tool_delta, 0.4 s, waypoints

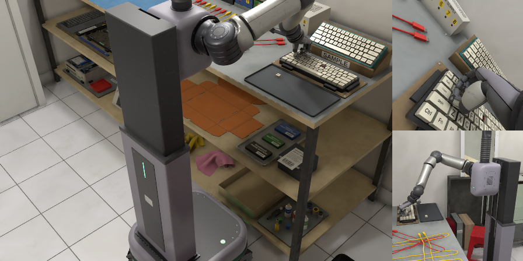R 371 951 1637, 1 100 2, 79 -1 61, 0, tips 14 32 88, 16 47 89, 5 36 62, -8 34 55. Base. Camera 976, -3 62 78, 100 4 0

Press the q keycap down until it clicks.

R499497504502499500502t500495503i499504503m500500498r500500498
